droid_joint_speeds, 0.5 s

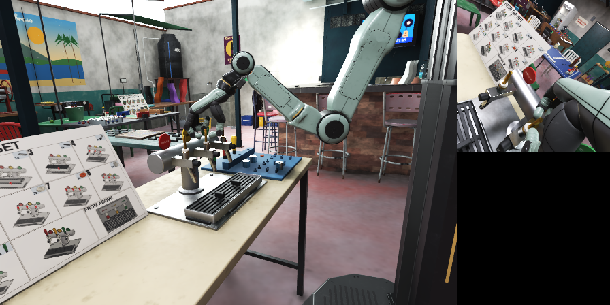R joints -15 16 117 3 -95 -3, 602 171 976, 2 2 -100, 94 33 2, 10, tips 22 36 129, 23 77 131, 8 52 89, -13 49 79. Torso joints 664. Base. Camera 261 948 1149, 31 -92 -25, -95 -31 -4

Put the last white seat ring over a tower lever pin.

[0.05, 0.13, 0.16, -0.13, -0.29, 0.12, 0.92, 0.000, 0.000, 0.000, 0.000, 0.000, 0.000, 0.000, 0.000, 0.000, 0.000, 0.000, 0.000, 0.000, 0.000, 0.000, 0.000]
